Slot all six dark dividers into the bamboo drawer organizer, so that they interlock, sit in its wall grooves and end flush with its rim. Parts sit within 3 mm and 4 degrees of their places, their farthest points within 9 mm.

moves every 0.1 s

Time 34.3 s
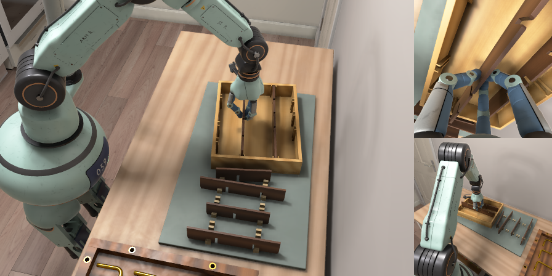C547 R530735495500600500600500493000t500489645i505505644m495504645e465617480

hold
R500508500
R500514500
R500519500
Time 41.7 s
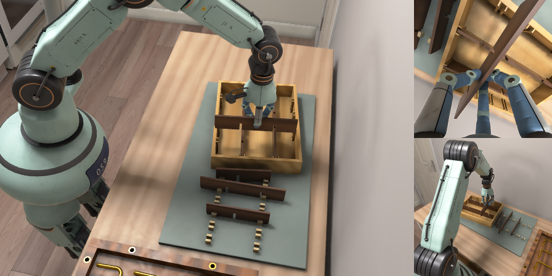C547 R537724479500600498508502600000t500489645i505504645m495504646e463614472

R508508536
R505509521
R502506508
hold
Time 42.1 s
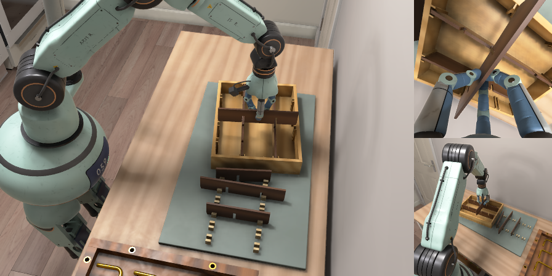C547 R539727487500600498508502600000t500489645i505504645m495504646e466618477

R500500500501499499500
hold
R500500499500500500500
hold
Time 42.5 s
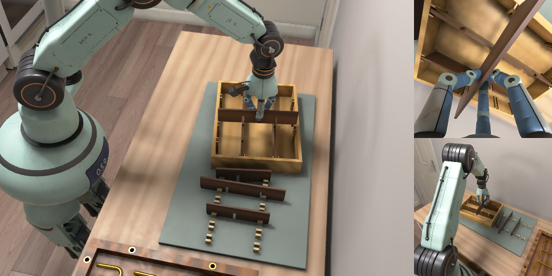C547 R539727487501600498507502600000t500489645i505504645m495504646e466618477

R500500500
R500503500501501500500
R501506500
hold
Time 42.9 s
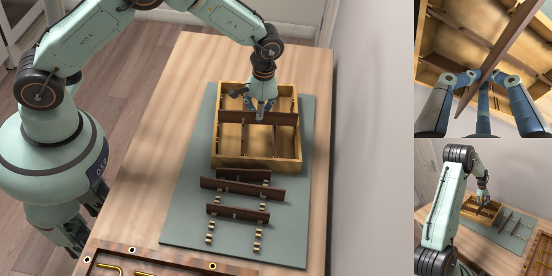C547 R539729487501600499508501600000t500489645i505504645m495504646e467618476

hold
hold
R500500500
hold
R500502500
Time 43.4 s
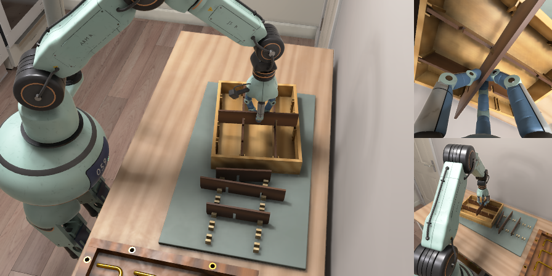C547 R539729487501600499508501600000t500489645i505504645m495504646e467619476

R500504500
R500506500
R500507500
R500508500
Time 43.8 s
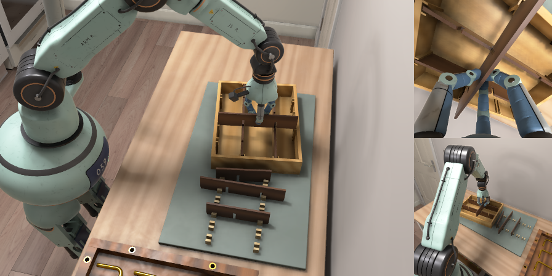C547 R539731487501600499508501600000t500489645i505504645m495504646e468620477

R500510500
R500512500
R500513500
R500509500
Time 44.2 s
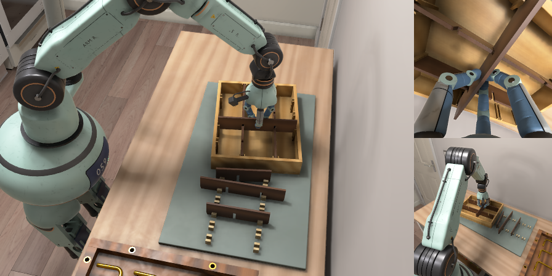C547 R539736487501600499508501600000t500489645i505504645m495504646e470622477

hold
hold
hold
R500507500
R500513500
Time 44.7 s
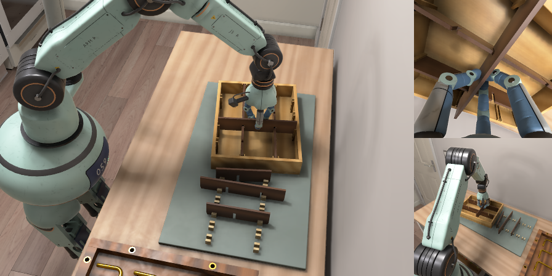C547 R539737487501600499508501600000t500489645i505504645m495504646e470622477

R500517499
R500518500
R500516500
R500512500
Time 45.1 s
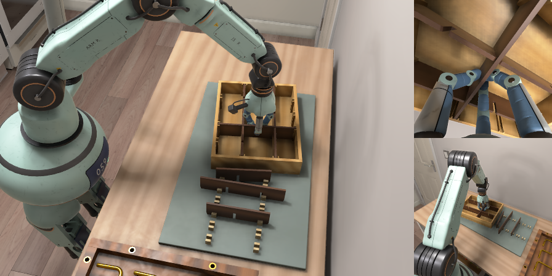C547 R539743487501600499508501600000t500489645i505504645m495504645e473625477

R500509500m533480466
hold
hold
R500506500t500515491i481488486m519488485
R500503500t500500501i499500500m501500500
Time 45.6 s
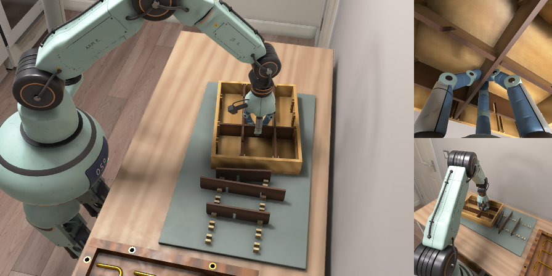C547 R539743487501600499508501600000t500489645i505504645m495504646e473625477

R500501500t500498500i502501500m499501500
R500499501t500496500i503502500m497502500
R500493501t500490500i511505500m489506500
R500485499501500500500t500482500i515508501m484508500
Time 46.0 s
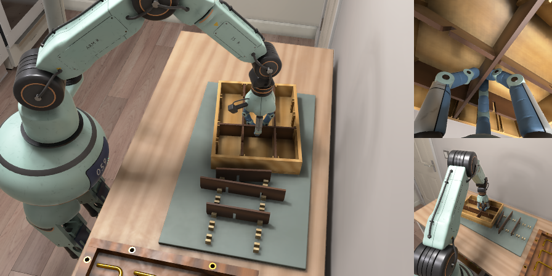C547 R539742487501600499508501600011t500483646i509507645m491507646e472625477

R498474494t500487500i514507501
R495468486500501500500t500496500m491504500
R489474470500502500500
R484486455500502500500m498501501
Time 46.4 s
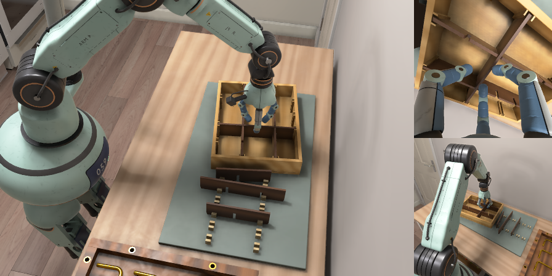C547 R537730480501600500509500600038t500472646i523514646m477514646e466617473

R482496449500503501500
R481499448500503501500i501500500
R481500448500503500500
R481500448
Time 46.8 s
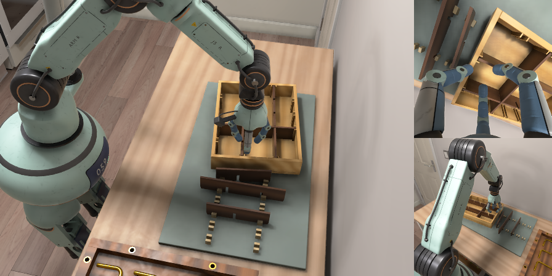C547 R529729458501600500514499599039t500472646i524514646m476514647e461612463

R481500448499502501500
R481500448499503501500
R481500449500503500500
R481501449500503500500
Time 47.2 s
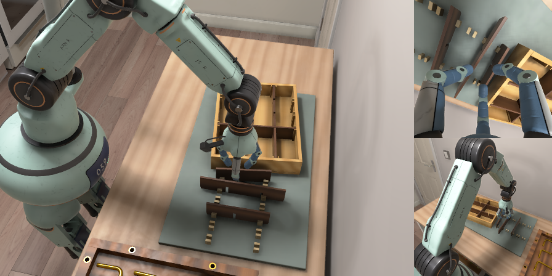C547 R520729435501600501517499599039t500472646i524514646m476514647e456610453

R483505452
R486510460499502501500
R491512474
R495512487
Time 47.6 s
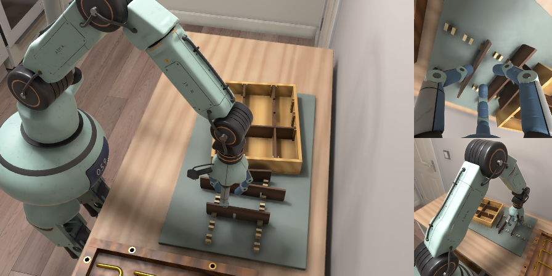C547 R514733418500600500520500598039t500472646i524514646m476514647e456612445

R498508496
hold
hold
R500500500
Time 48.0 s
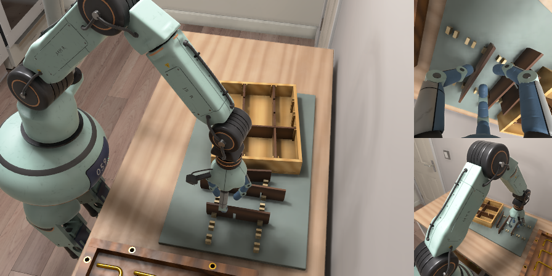C547 R514735417500600500520500598039t500472646i524514646m476514647e456613444

hold
R500502500t500504500i496498500m505497499
R500506500
R500511500t500504501m505497500
R500515500t500504500i496498500m504497500
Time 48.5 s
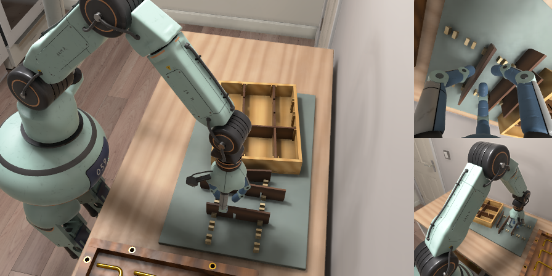C547 R514737417500600500520500598031t500476646i521512646m480512646e458614443

R500516500t500504500i496498500m504498500
R500513500t500505500i496498500m504497500
R500508500t500504500i496498500m504498500
R500504500t500505500i496497500m504498500
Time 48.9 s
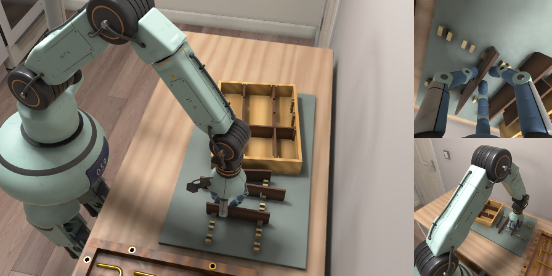C547 R514743417500600500520500598020t500482646i516510646m485509647e460617442

R500501499t500505500i496497500m504497500
Rt500505500i496497500m504497500
Rt500505500i496498500m504497500
Rt500501500i496498500m505497500
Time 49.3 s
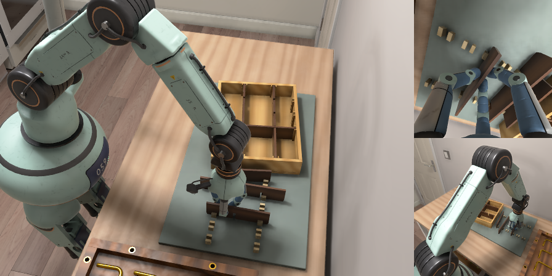C547 R514743417500600500520500598010t500487647i512507647m489506647e460617442

Rt500499500i495497500m500500499
Rm500500499
R500500499i495497499
Ri494496499
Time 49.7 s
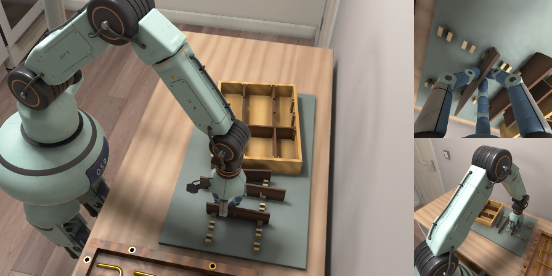C547 R514743416500600500520500598009t500485647i509505647m489506647e460617442

R500500500t500513494i485491490m515491491
R500496500t500525485i472484476m528484478
R500488500t500532477i466479463m534481467
R500475503t500530478i468480465
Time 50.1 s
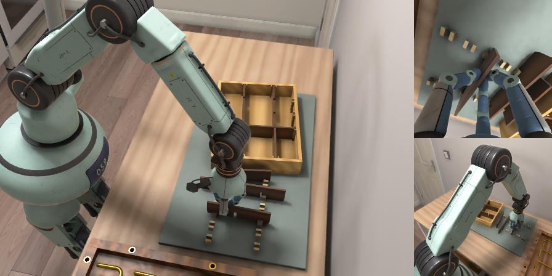C547 R514740416500600500520500598001t500488646i504504646m494504644e459616443

R501462508500499500500t500530479i468479466m532481469
R503459520500498500500t500529480
R504466537500497500500
R506478551500496500500
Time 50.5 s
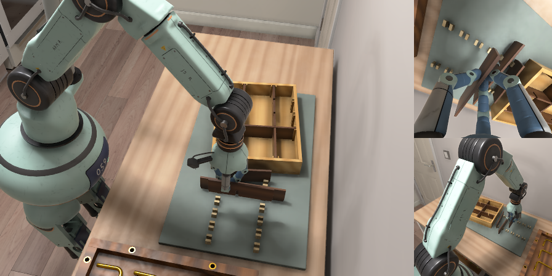C547 R515725425500600499517501598000t500489645i504504645m494504644e452607450

R508490558500496500500
R508498561500496501500
R508500561500496500500
R507501559500496500500
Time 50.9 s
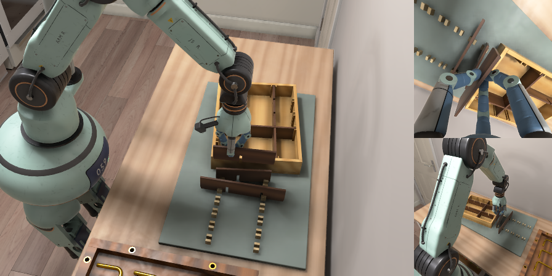C547 R518722451500600498511502599000t500489645i504504645m494504644e451605461

R507503555500497500500
R506507545500497500500
R504509530
R502508514
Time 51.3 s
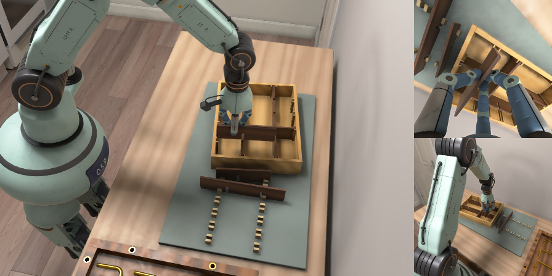C547 R520725470500600497507503600000t500489645i504504645m494504644e454606469

hold
hold
R500500500501500500500
hold
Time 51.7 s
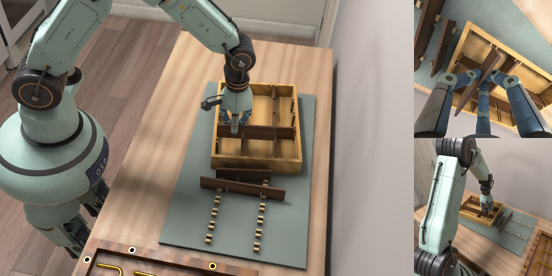C547 R521726472500600498507502600000t500489645i504504645m494504644e455607469

hold
R499505500500500499500
R498509500501500499500
R499510500501500499500
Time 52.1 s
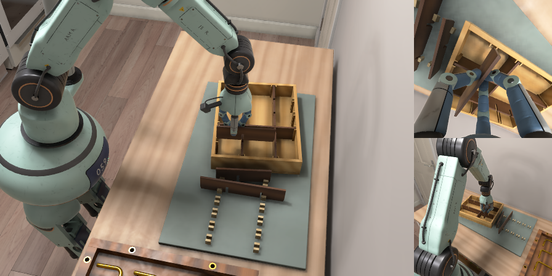C547 R520728472501600499507501600000t500489645i504504645m494504644e455607469

R500509500i469478466m531481469
R500509500
R500508500
R500508500500500501500
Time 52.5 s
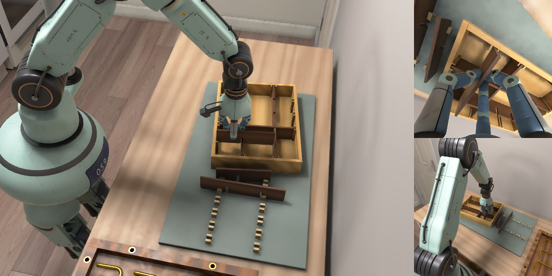C547 R520732472501600500507500600000t500489645i504504645m494504644e457609469

R500508500
hold
R500502500
hold
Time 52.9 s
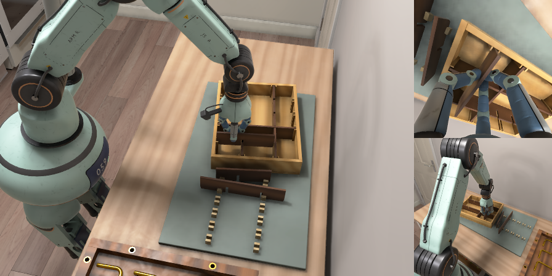C547 R520734472501600500507500600000t500489645i504504645m494504644e458610469

hold
R500500500t500516491i482487486m518489487
R500499500t500499500i499500500m501500500
R500499501t500498500i502501500m498501500
R500498501t500497500i503502500m497502500
